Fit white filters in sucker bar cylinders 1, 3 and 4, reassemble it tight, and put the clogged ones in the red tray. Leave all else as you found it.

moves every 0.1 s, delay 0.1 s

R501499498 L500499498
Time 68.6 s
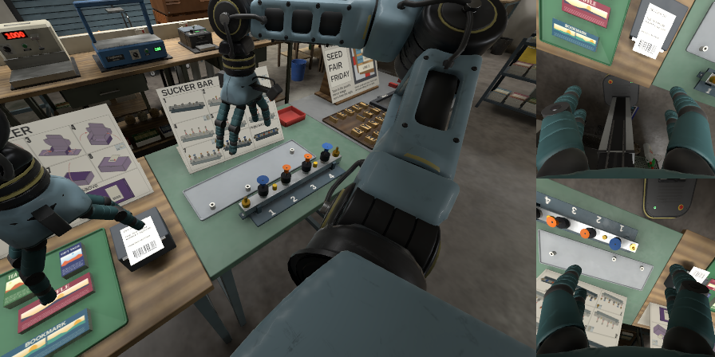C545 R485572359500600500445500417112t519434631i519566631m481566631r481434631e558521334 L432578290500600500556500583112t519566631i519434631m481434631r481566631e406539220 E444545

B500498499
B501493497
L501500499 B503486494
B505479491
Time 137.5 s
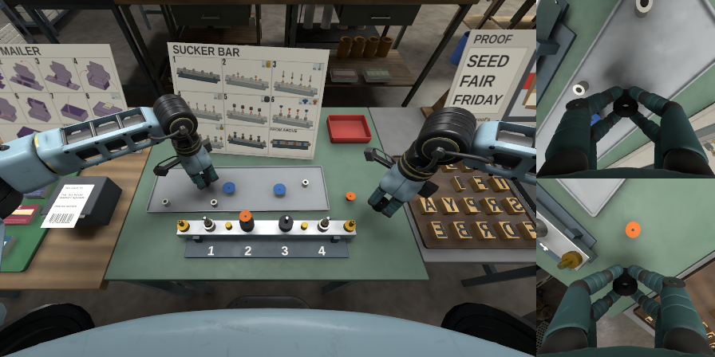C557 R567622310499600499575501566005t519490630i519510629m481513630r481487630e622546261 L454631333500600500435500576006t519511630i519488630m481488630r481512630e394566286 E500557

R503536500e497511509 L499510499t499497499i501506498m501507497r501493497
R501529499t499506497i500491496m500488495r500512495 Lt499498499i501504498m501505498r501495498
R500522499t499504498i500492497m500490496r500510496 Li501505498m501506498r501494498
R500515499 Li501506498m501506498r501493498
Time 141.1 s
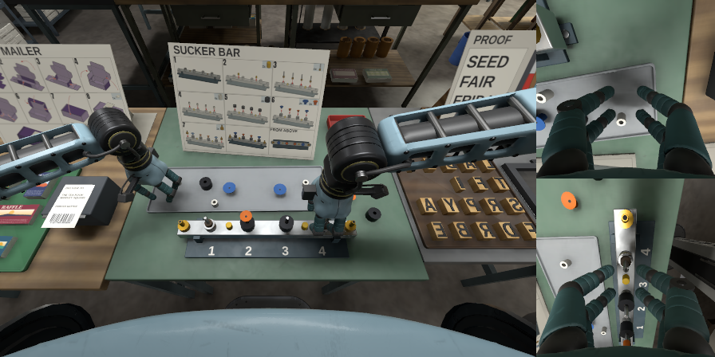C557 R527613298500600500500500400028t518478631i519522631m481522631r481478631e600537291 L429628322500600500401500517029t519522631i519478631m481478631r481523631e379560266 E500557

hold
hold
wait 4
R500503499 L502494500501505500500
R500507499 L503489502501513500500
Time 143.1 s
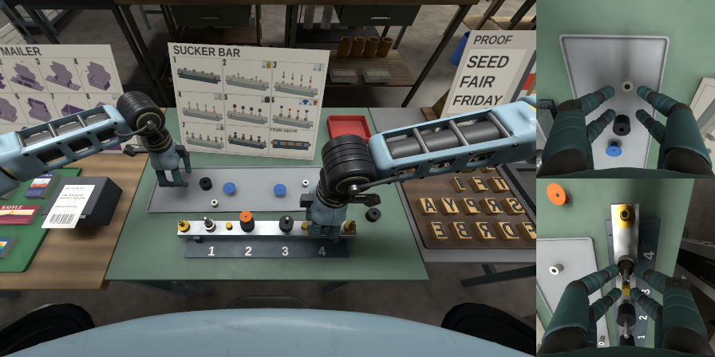C557 R527619298500600500500500400016t518485631i519517631m481513631r481487631e599540292 L438628334500600500499500600029t519522631i519478631m481478631r481523631e386562278 E500557

R500470499 L501499499500500500500
R500457499t500511496i500483493m500492496
R500451499r500507497e505477490
R501453500
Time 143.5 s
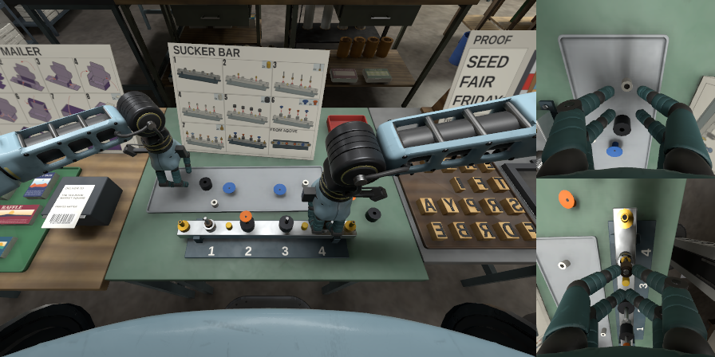C557 R527611298500600500500500400012t518487630i519515631m481505628r481493628e601537290 L438628334500600500500500600029t519522631i519478631m481478631r481523631e387562278 E500557

R504464506
R508477514500500500500
R515489529501500499500
R522496543503500499500t500509497i500486495m500496498r500505498
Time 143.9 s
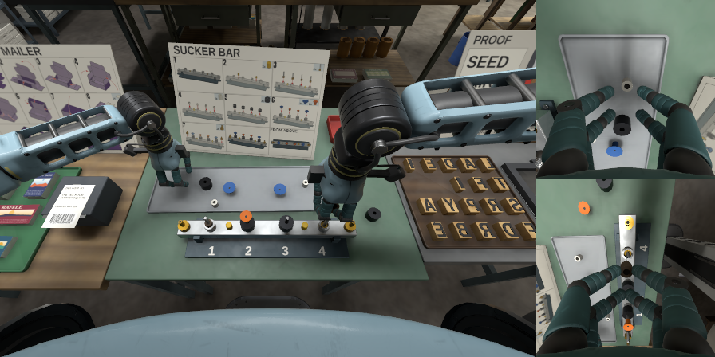C557 R528598300500600501500501400011t518488630i519515631m481505628r481493628e603531287 L438628335501600500500500600029t519522631i519478631m481478631r481523631e387562279 E500557

R530499557505500499500t500505498i500491497m500501500r500500501
R535500565506500499500t500507497i500489496m500499499r500502499
R538500570507500499500t500508497i500487495m500497498r500504498e504505497
R538500572508500499500i500485494m500494497r500506497e501503500
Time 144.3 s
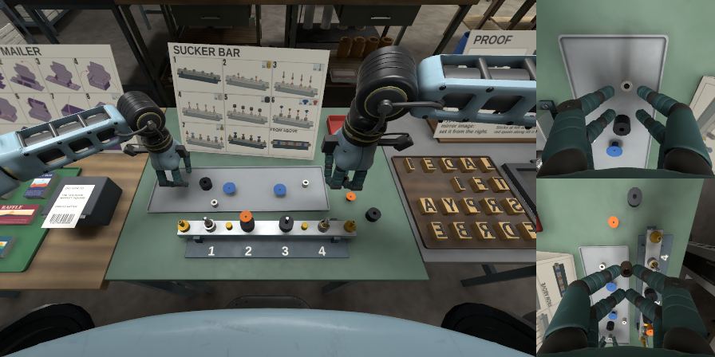C557 R536597317500600504500504400012t518487631i519516631m481507628r481493628e606534284 L438628334500600500500500600029t519522631i519478631m481478631r481523631e387562278 E500557

R538500573510500498500t500510496i500484493m500493497r500507497
R538499573511500498500i500483493m500493497
R539500573511501498500m500493497
R539500573511501498500
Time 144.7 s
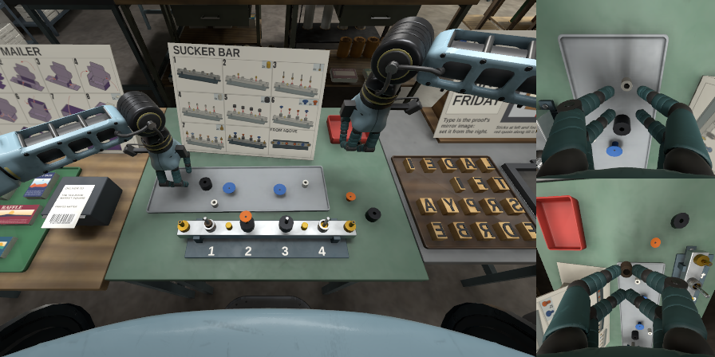C557 R549597342501599513500513401011t518488630i519515631m481506628r481494628e606535285 L438628334500600500500500600029t519522631i519478631m481478631r481523631e386562278 E500557

R539503573510500498500
R538509572509500498500
R536522569508500499500
R533535563507500499500
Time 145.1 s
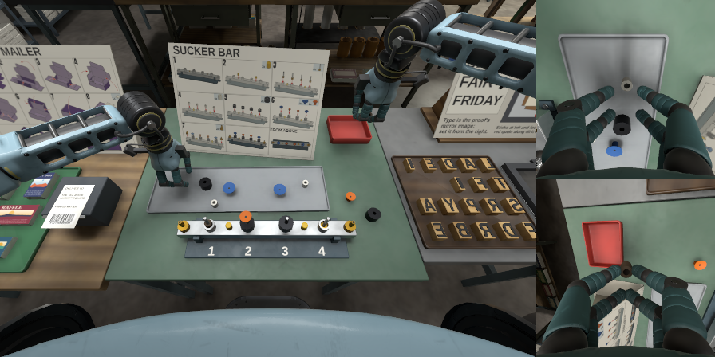C557 R561598367502598522500522402011t518488630i519515631m481506628r481494628e601538290 L438628334500600500500500600029t519522631i519478631m481478631r481523631e386562278 E500557

R527549551506500499500
R521557538506500499500
R513558523
R507553511
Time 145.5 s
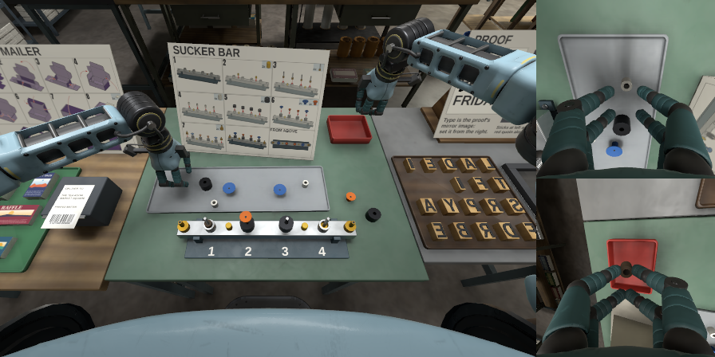C557 R571613386502596526500526404011t518488630i519515631m481506628r481494628e591547298 L438628334500600500500500600029t519522631i519478631m481478631r481523631e386562278 E500557

R503544503
R500535500
R499525499
R499517498501500499500
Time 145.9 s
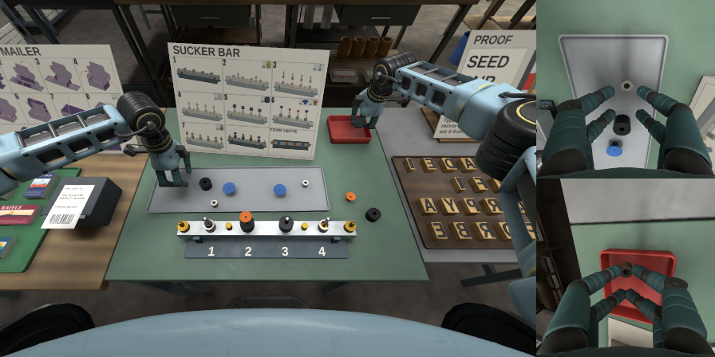C557 R573629389503596529500529404011t518488630i519515631m481506628r481494628e586556300 L438628334500600500500500600029t519522631i519478631m481478631r481523631e386562278 E500557

R500509498t500507497i500489496m500498499r500502499
Rt500504499i500493498m500502501r500498501
hold
hold
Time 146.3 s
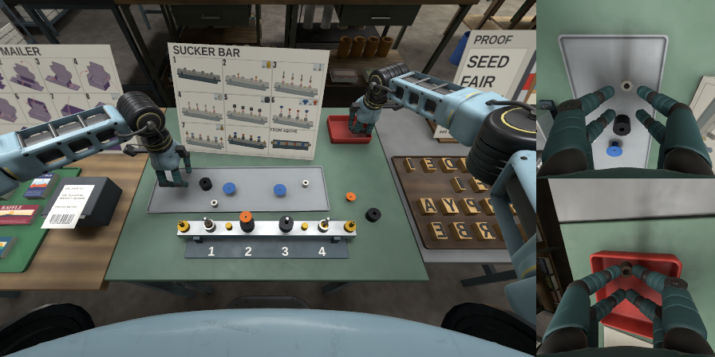C557 R573633389503596529501529404012t518487631i519515631m481506628r481493628e585558300 L438628334500600500500500600029t519522631i519478631m481478631r481523631e386562278 E500557

Rt500504499i500494498 L500503499
R500497499t500501500i500498500 L500506500
R500491498t500499500i500501500m500501500 L500511500
R500483498t500497500i500503500m500503500r500497500 L500513500t500495500i500505500m500506500r500495500
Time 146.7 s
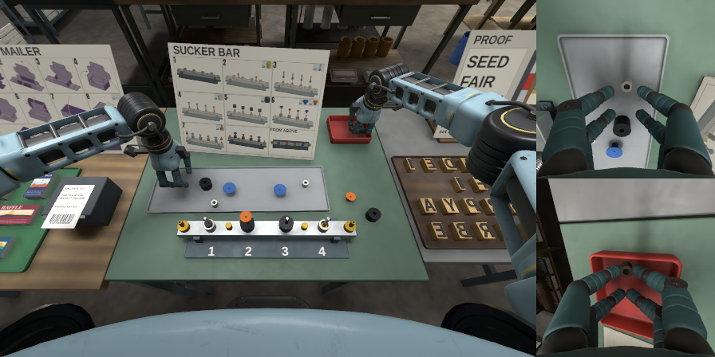C557 R573633389503596529501529404013t518486631i519516631m481508628r481492629e585558300 L438629334500600500500500600029t519522631i519478631m481478631r481523631e387562278 E500557

R500467498t500495499i500505499m500505500r500495500e505482501 L500512500m500510500r500489500
R499453496t500492499i500507499m500510501r500490501e509473498 L500508499t500495500i500505500m500505500r500490500
R495440490t500494500i500504500m500510502r500490502 L500504499t500495500i500505500m500505500r500496500
R490434480499500501500m500509502r500492502 Lt500495500i500505500m500503500r500497500
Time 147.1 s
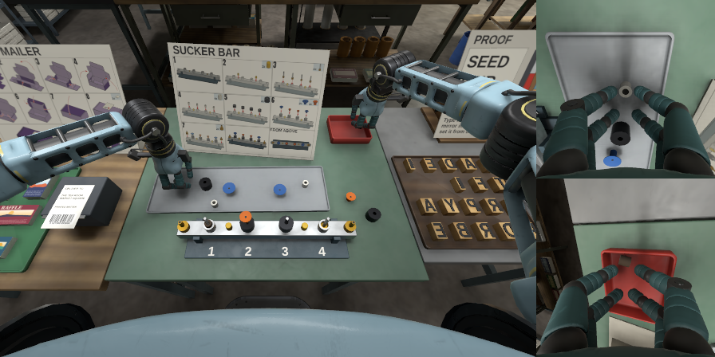C557 R572624389503595530501530405023t518481631i519520631m481512629r481487629e588553299 L438633335500600500500500600020t519518631i519482631m481485631r481515631e387564278 E500557

R480432465498500501500r500494501 Lt500499500i500502500m500502500
R471435451497500501500m500504501 Lt500496498i500507497m500507497r500492497
R462447439496500500500 Lt500492496i500513494m500512494r500487494
R456462433495500500500 L500499499t500489495i500516493m500515493r500485493
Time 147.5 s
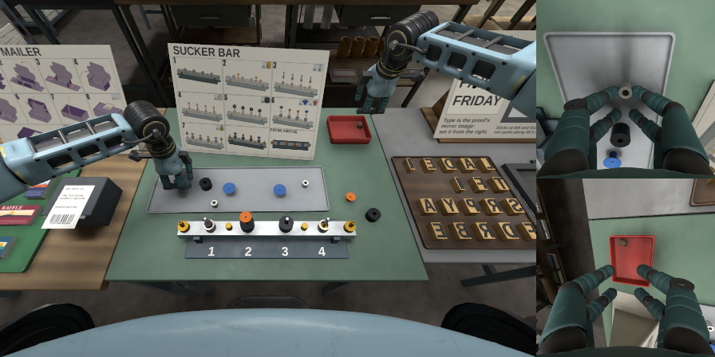C557 R565600377503596529500529404028t518478631i519522631m481521631r481479631e599538291 L438634335500600500500500600014t519515631i519485631m481489630r481510630e387564278 E500557

R450478431494500500500 L500493499m500511495r500490495
R447490432494500501500 L500485499i500515494r500491497
R444497434493500501500e496490500 L500469499
R442499435492500501500e488489506 L499455498r500491496
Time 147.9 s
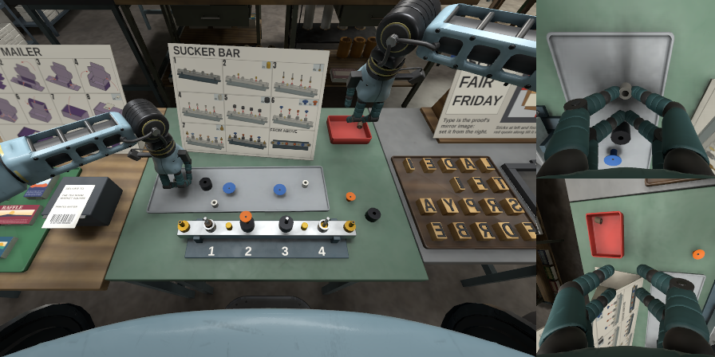C557 R551592358503597525500525403028t518478631i519522631m481522631r481478631e602534288 L438632335501600500500500600011t519513630i519486630m481494628r481505628e387563279 E500557

R439500438492500501500e480488512 L497442494
R437499440492500501500 L493437487
R434500443492500501500 L486439474
R432500445492500502500 L479446462
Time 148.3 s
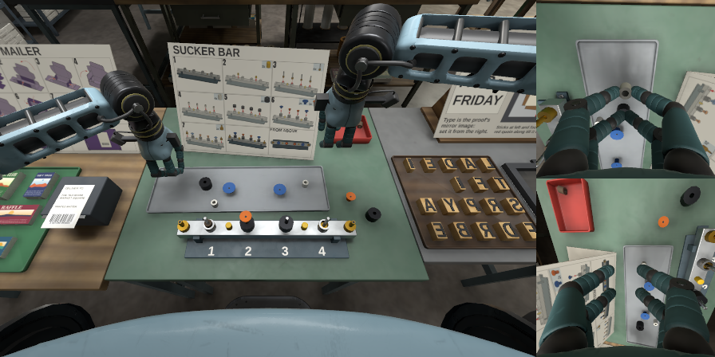C557 R531592337503598518500518402028t518478631i519522631m481522631r481478631e597530291 L437615333501600501500499600011t519513630i519486630m481493628r481505628e384558277 E500557

R429500448492500502500 L472461450
R427500450492499502500 L468476444
R425500454492499501500e436495520 L468488443
R424500457493499502500e431496515 L470495446
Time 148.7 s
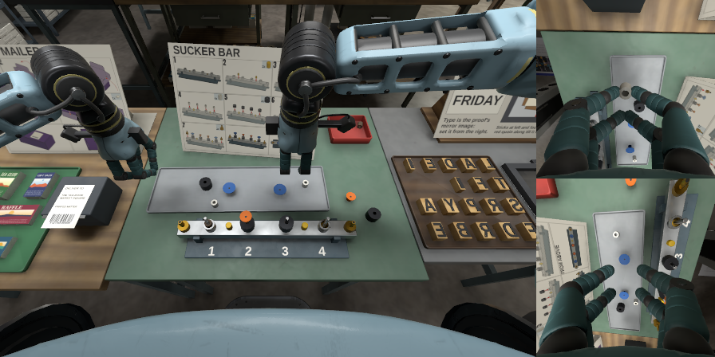C557 R508592320502599510500510401028t518478631i519522631m481522631r481478631e582527298 L429600319501600501500499600011t519513630i519486630m481493628r481505628e376552262 E500557

R423500460494500502500 L477498457
R423503462495500502500 L485499469
R426512467 L493500483
R431523472497500502500 L497500492
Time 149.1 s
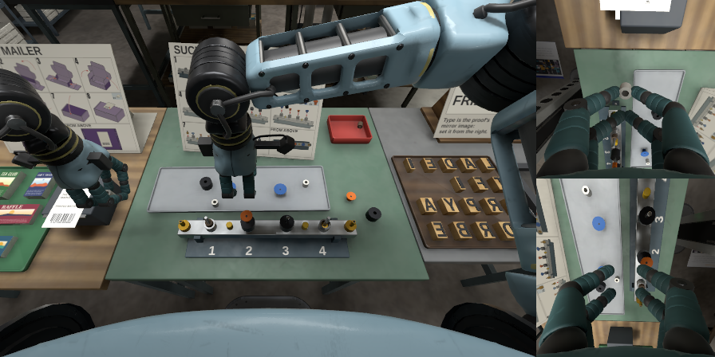C557 R480592305502600503500503400028t518478631i519522631m481522631r481478631e552527303 L420599304501600501500499600011t519513630i519486630m481493628r481505628e372548243 E500557

R444536478
R459543484
R476542490
R489536494 L502499499
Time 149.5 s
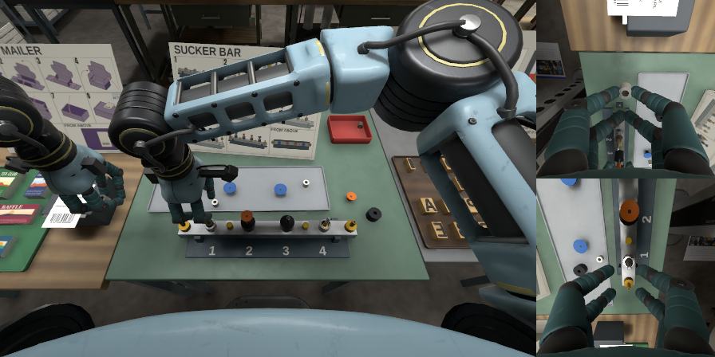C557 R463602299502600500500500400028t518478631i519522631m481522631r481478631e538532301 L420599302500600500500500600011t519513630i519486630m481493628r481505628e372548243 E500557

R497527497
R500518498
hold
hold
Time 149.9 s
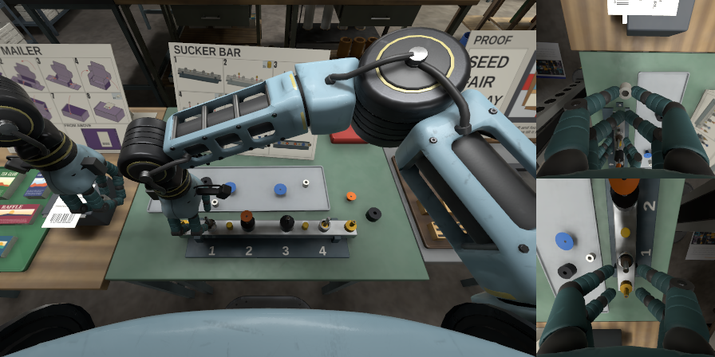C557 R460613297500600500500500400028t518478631i519522631m481522631r481478631e534538301 L420599302500600500500500600011t519513630i519486630m481493628r481505628e372548243 E500557

hold
R501500499
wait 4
Lt499492497i500516493
L502499499
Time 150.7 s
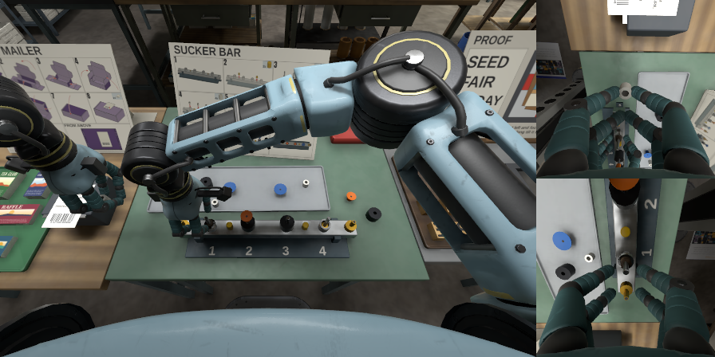C557 R460614297500600500500500400028t518478631i519522631m481522631r481478631e534538301 L420599302500600500500500600011t519513630i519486630m481493628r481505628e372548243 E500557

R502499498
hold
hold
hold
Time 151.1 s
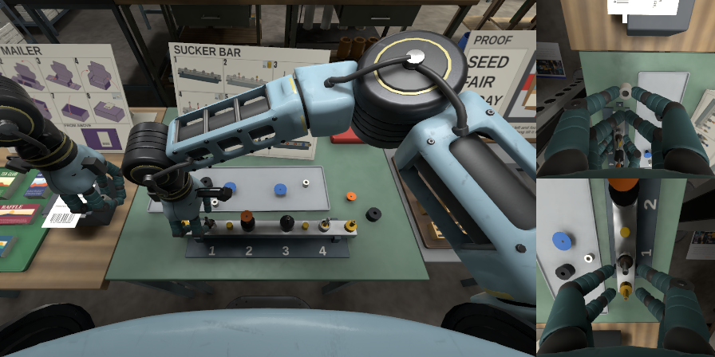C557 R460614297500600500500500400028t518478631i519522631m481522631r481478631e534538301 L420599302500600500500500600011t518513630i519486630m481493628r481505628e372548243 E500557

R501503499
R501507499
R501511499
R501513499t500506500i500495500m500494500r500505500
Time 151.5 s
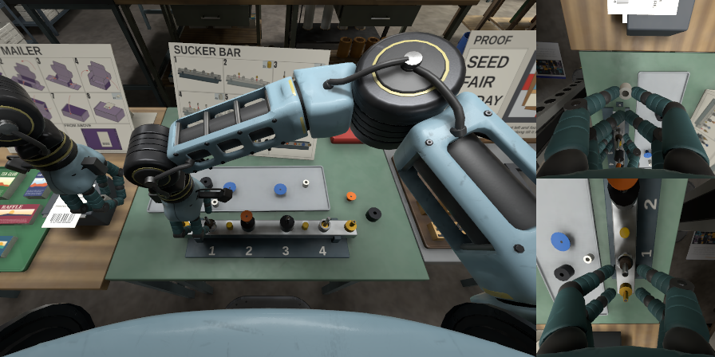C557 R460615297500600500500500400028t518478631i519522631m481522631r481478631e534538301 L420599302500600500500500600011t518513630i519486630m481493628r481505628e372548243 E500557

R501512499t500510500m500490500r500510500
R502509499t500505500i500495500m500495500
R502505499t500505500i500495500m500495500r500504500
Rt501500500i500495500m500497500r500503500
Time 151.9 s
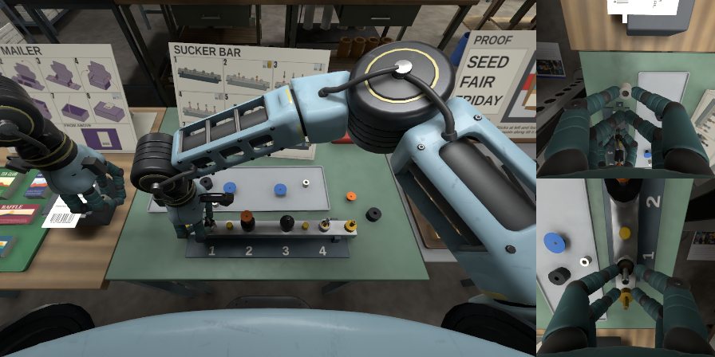C557 R460619297500600500500500400017t518485631i519518631m481515631r481486631e533540301 L420599302500600500500500600011t518513630i519486630m481493628r481505628e372548243 E500557

Rt500501500i500499500m500499500r500500501
Rt500504498i500494498m500494498r500506498
Rt500508497i500489496m500490496r500510496
R501499499t500510496i500486494m500487494r500513494
R501492499
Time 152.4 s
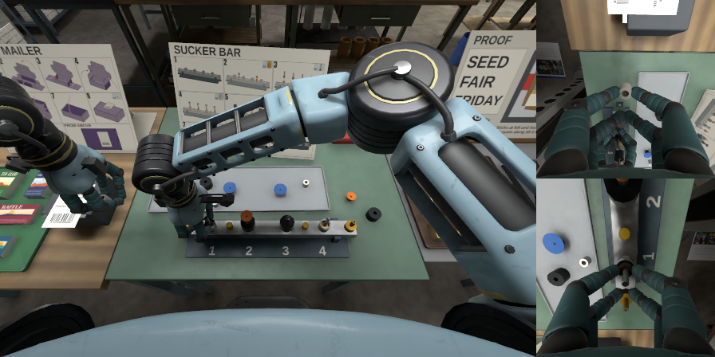C557 R460619297500600500500500400013t519486631i519515631m481510630r481491630e533541301 L420599302500600500500500600011t518513630i519486630m481493628r481505628e372548243 E500557

R500483499t500510497i500486494m500492497r500508497
R500468499t500506498i500491497m500498499r500503499
R501457499t500504499i500494498m500500501r500500501
R502455499t500505499i500493498m500499500r500501500
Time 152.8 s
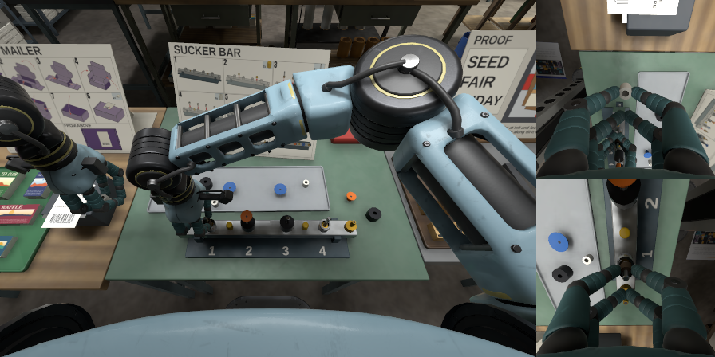C557 R460615297500600500500500400011t519487631i519514631m481506628r481494628e534538301 L420599302501600500500500600011t518513630i519486630m481493628r481505628e372548243 E500557

R504461498t500506498i500490497m500497499r500503499
R511473498t500507497i500489495m500495497r500505497
R520485498t500508497i500488495m500494497r500506497
R536493497t500508497i500486495m500493497r500507497 Li499516493
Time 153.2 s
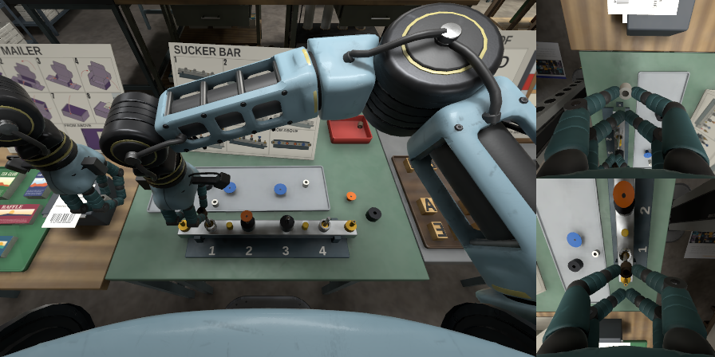C557 R461601297500600501500501400012t519487631i519515631m481507629r481494629e537532301 L420599302501600500500500600011t518513630i519486630m481493628r481505628e372548243 E500557

R552497497501500500500t500510496i500484493m500491496r500509496 Li499516493
R568499498502500499500i500483493m500490496 Lt501492498i499516493
R580500500503500499500r500509496 Li499516493
R586500503503500499500m500491496 Li498516493
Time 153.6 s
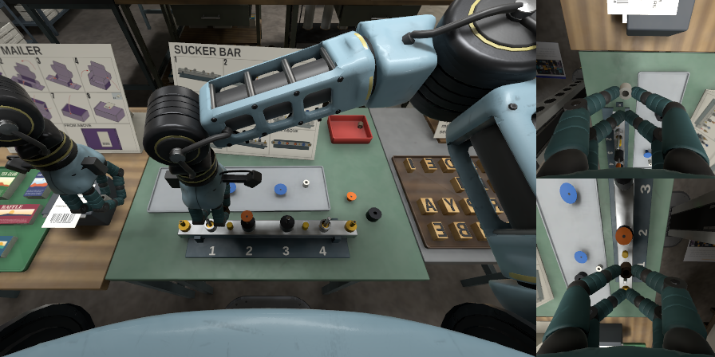C557 R476599297499600502500502400011t519488630i519514631m481506628r481494628e552529303 L420599302501600500500500600011t518514630i519486630m481493628r481505628e372548243 E500557

R587500508503500499500i501485494 Lt500491496i498515493
R587500514504500498500 Li498515493
R585500520505500498500t500509497m500493497r500508497 Li498515494
R583500527505500498500i501486495r500507497 Li499515494
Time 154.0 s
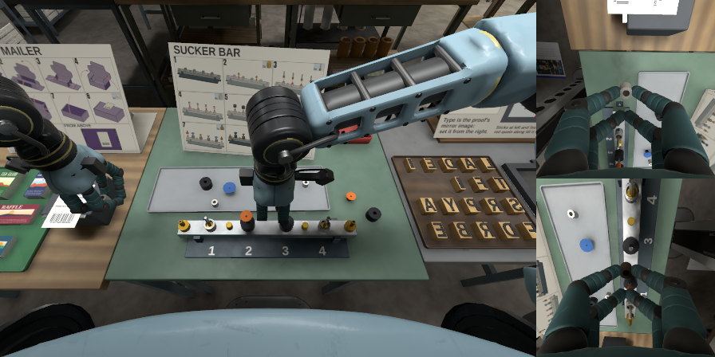C557 R504599300499600506500507400011t519488630i519514631m481506629r481494629e579527299 L420599302501600500500500600011t519514631i519487630m481493628r481505628e372548243 E500557

R580501534505500498500i501486495e568510457 Li499515494
R575501542506500498500t500508497i501487495m500494497r500506497 Li499515493
R571500549507501498500t500507498i501488496m500495498r500505498 Li499515493
R564500557507501498500t500506498i501489496m500497498r500504498 Li499515493
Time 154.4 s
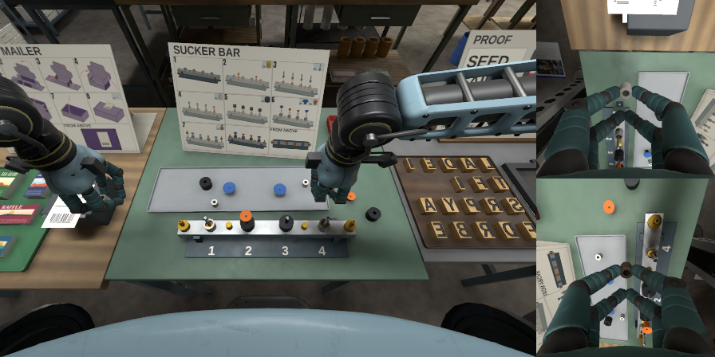C557 R531600311499599513500513401011t519488631i519515631m481506629r481494629e604530286 L419599302501600500500500600011t519514630i519487630m481493628r481505628e372548243 E500557

R559500564507501498500t500505498i501490496m500497499r500503499 Li499515494
R552501570507500498500t500505498i501492497m500499499r500501499 Li499515494
R546501575507500498500t500504498i501493497e496503506 Li499515494
R538501579506500498500i501493498m500499500r500501500 Li499515493
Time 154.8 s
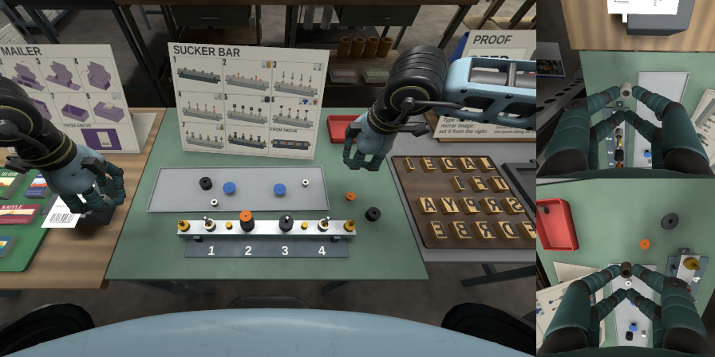C557 R550600332500598519500519402011t519487631i519515631m481507629r481494629e612535278 L419599303500600500500500600011t519514630i519487630m481493628r481505628e371548243 E500557

R532503581506500498500t500505498i501491497m500498499r500502499
R526512583506500498500t500508497i501487495m500494497r500506497
R520523583506500499500t500509497i501485494m500492496r500508496
R515538578i501486494
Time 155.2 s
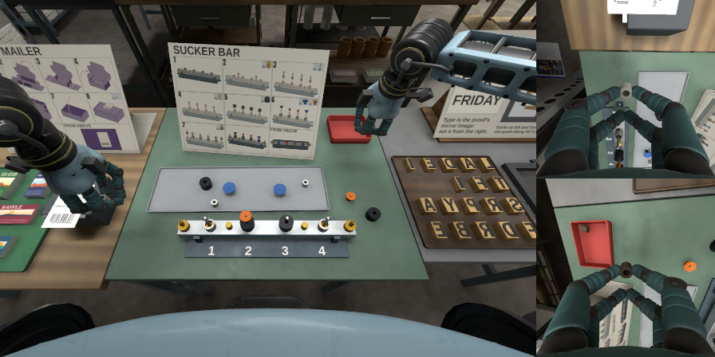C557 R562602363501597524500524403011t519487631i519515631m481507629r481494629e603538289 L420599302500600500500500600011t519514630i519487630m481493628r481505628e372548243 E500557

R511550569505501499500i501486494
R507556553i501486494m500493497
R504555537t500508497i501487494m500494497r500506497
R502548520504500499500t500507497i501487495m500494498r500506498
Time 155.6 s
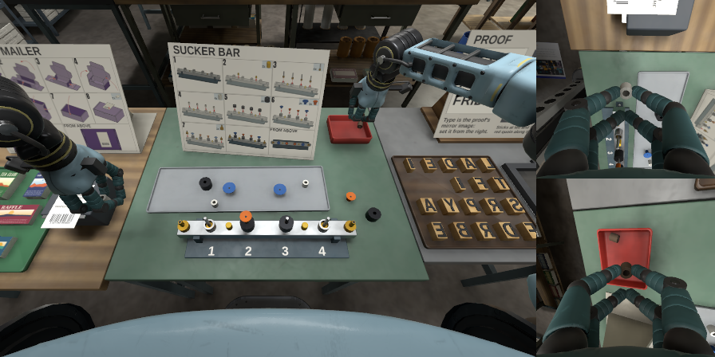C557 R565618385501596527500527404011t519488631i519514631m481506629r481494628e588549300 L420599302500600500500500600011t519514630i519487630m481493628r481505628e372548242 E500557

R502540509i501488495m500495498r500505498
R502529503i501488496
R501519500i501488496
R500510499i501488495
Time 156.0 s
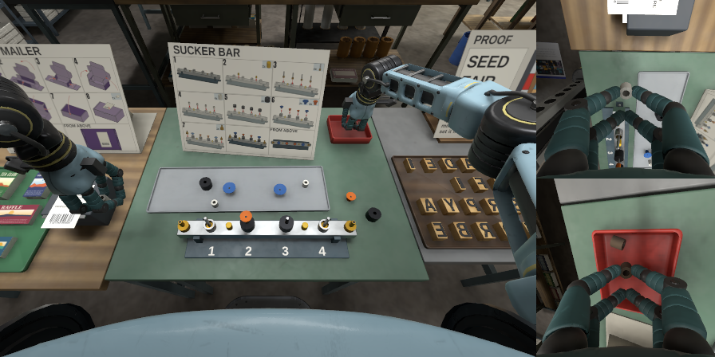C557 R566630389502596529500529404011t519488631i519514631m481507629r481494629e583555301 L420599302500600500500500600011t519514630i519487630m481493628r481505628e372548242 E500557

R500504499t500505499i501491497m500498499r500502499
Rt500503499i502494497m500501500r500499500
Ri502494497
Ri502494498
